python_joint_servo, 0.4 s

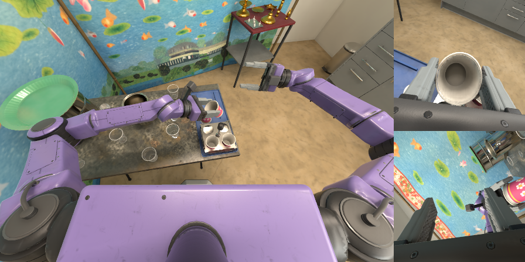R joints 78 69 92 92 161 69 -4, 544 -197 328, 14 99 -2, -42 5 -90, 71. L joints 68 44 97 123 44 33 17, 453 -69 242, 34 -83 -43, -91 -41 7, 60. Torso joints 752. Base. Head 0 63. Camera 113 -1 697, 45 0 -89, 0 -100 0
right.servo_j([1.358, 1.200, 1.601, 1.600, 2.808, 1.204, -0.075])
right.gripper.move(0.071)
left.servo_j([1.179, 0.768, 1.695, 2.144, 0.775, 0.577, 0.300])
left.gripper.move(0.060)
torso.move(0.752)
base.move(0.000, 0.000, 0.000)
head.move(-0.003, 1.106)

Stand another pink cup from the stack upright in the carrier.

right.servo_j([1.534, 1.307, 1.559, 1.727, 2.596, 0.914, 0.472])
left.servo_j([1.430, 0.669, 1.525, 2.005, 1.169, 0.779, -0.123])
left.gripper.move(0.059)
